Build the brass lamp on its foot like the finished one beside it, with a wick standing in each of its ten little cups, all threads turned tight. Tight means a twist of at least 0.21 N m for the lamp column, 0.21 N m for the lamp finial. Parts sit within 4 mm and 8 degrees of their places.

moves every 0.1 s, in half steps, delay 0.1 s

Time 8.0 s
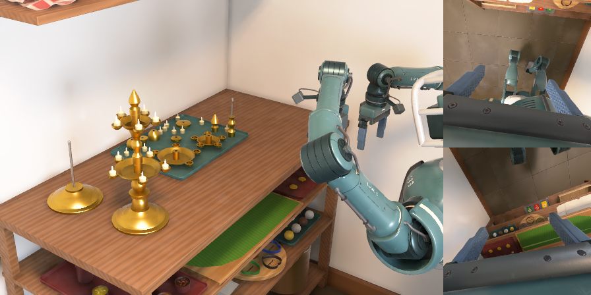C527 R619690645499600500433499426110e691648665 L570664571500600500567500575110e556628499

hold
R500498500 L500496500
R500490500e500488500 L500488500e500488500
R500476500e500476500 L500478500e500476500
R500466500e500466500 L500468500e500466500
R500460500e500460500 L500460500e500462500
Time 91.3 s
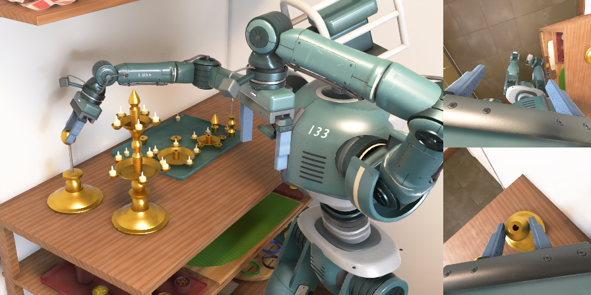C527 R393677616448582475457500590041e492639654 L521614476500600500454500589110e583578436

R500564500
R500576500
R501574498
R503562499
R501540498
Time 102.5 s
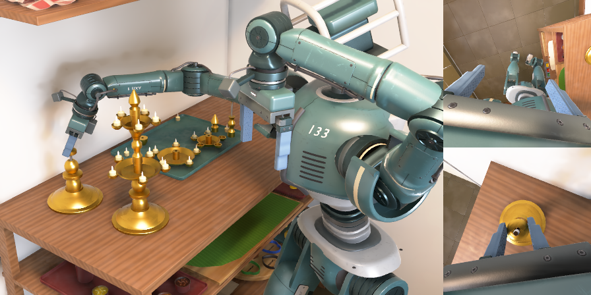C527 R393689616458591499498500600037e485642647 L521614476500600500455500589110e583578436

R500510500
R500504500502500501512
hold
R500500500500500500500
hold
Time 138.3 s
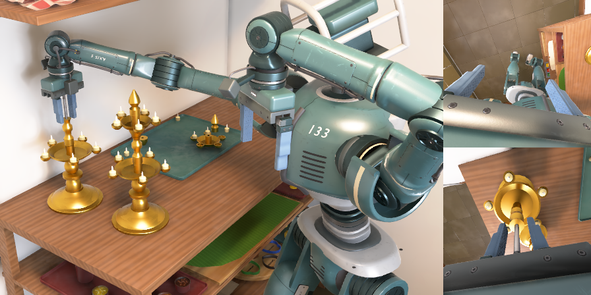C527 R395662616500600500548500588036e467628622 L521614476500600500455500589110e583578436

R498500499500388500500
R499500497500388500500
R500500500500390500500
R502500501500390500500
R500500500498390499500
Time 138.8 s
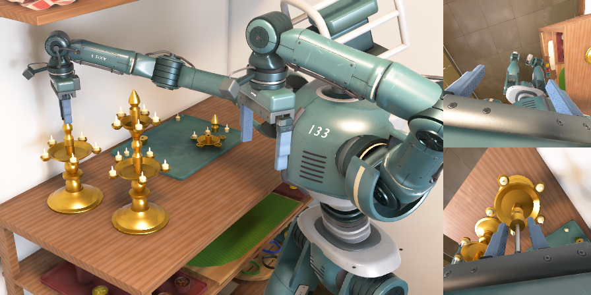C527 R395662616500600501440499580036e467628623 L521614476500600500455500589110e583578436

R500500500497390501500
R500500500499388502500
R500500500500390500500
R500500500500390500500
R500500500500390500500
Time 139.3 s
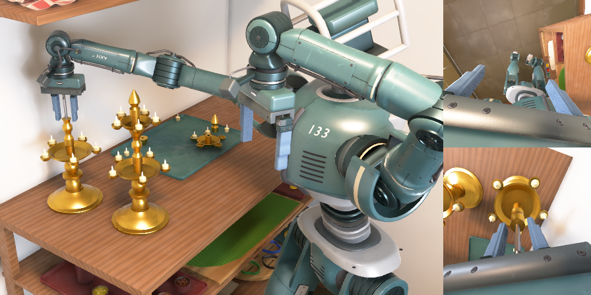C527 R395663616500600500401500490036e467627623 L521614476500600500455500589110e583578436

R500500500500388500500
R500500500498388499500
R500500500498390499500
R500500500499396502478
R500500500499432502500
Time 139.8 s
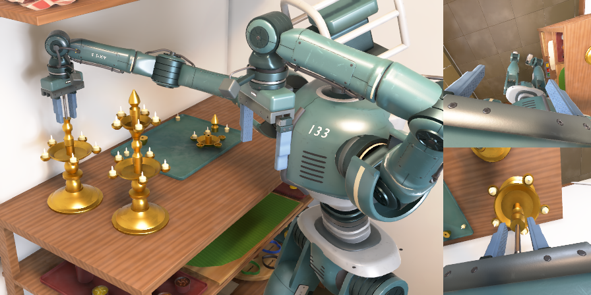C527 R395662616500600499458500409036e467627623 L521614476500600500455500589110e583578436

R500500500500470500500
hold
hold
hold
hold
R500500500501546498500
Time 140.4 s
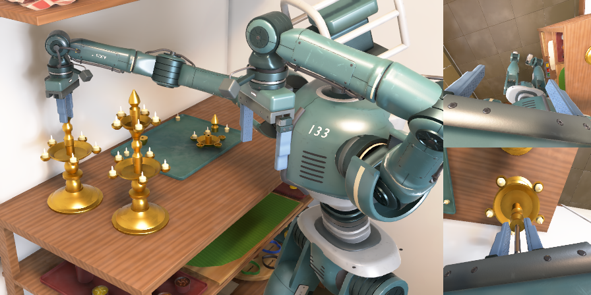C527 R395662616500600499479499402025e467627623 L521614476500600500455500589110e583578436

R500500500501592498500
R500500500503610499500
R500500500503612499500
R502500501503612499500
R502500501501612498500
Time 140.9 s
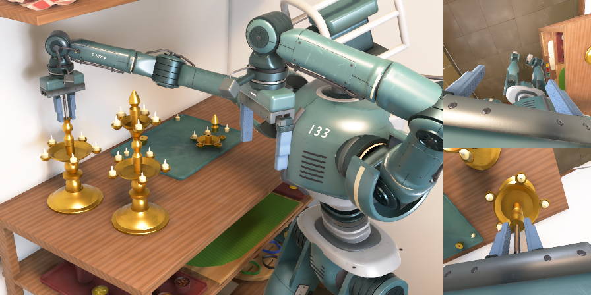C527 R395663616500600499413499451025e467627623 L521614476500600500455500589110e583578436

R502500501501612498500
R502500501501612498500
R502500501501612498500
R502500501501612498500
R502500501501612498500
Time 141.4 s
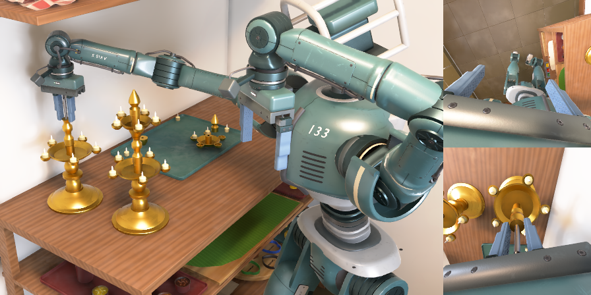C527 R395663616499600500414499551025e467628623 L521614476500600500454500589110e583578436

R502500501500612500500
R502500501500612500500
R502500501501612498500
R502500501501612498500
R502500501500612500500
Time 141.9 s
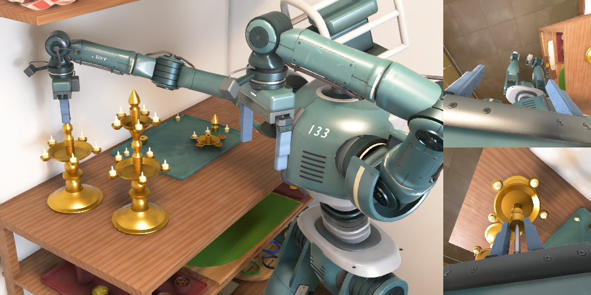C527 R395663616500600500501500600025e467628622 L521614476500600500455500589110e583578436

R502500501500612500500
R502500501501612498500
R502500501501612498500
R503500499501612498500
R503500499501612498500
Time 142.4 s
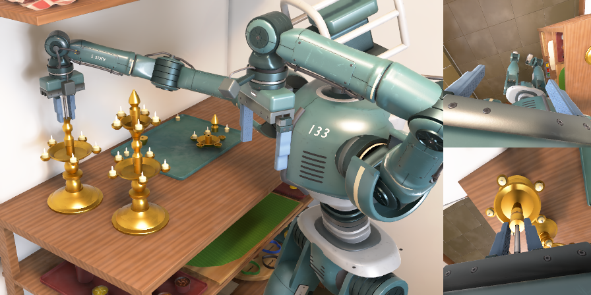C527 R395663616500600500581500558025e467629622 L521614476500600500455500589110e583578436

R503500499501612498500
R503500499501612498500
R503500499501612498500
R501500498499612497500
R501500498499604497511
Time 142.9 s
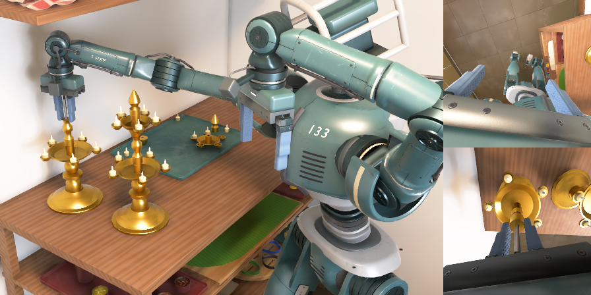C527 R395663616500600500587500450025e466630622 L521614476500600500455500589110e583578436

R500500500500568500500
R500500500500530500500
R500500500500510500500
hold
hold
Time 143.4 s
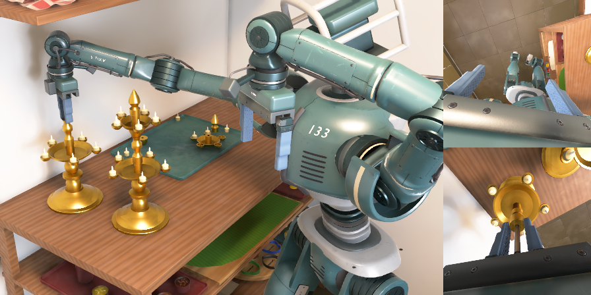C527 R395663616500600500558500418032e466630621 L521614476500600500455500589110e583578436

hold
hold
hold
R500500500500456500500
R500500500500412500500
R500500500498398499500
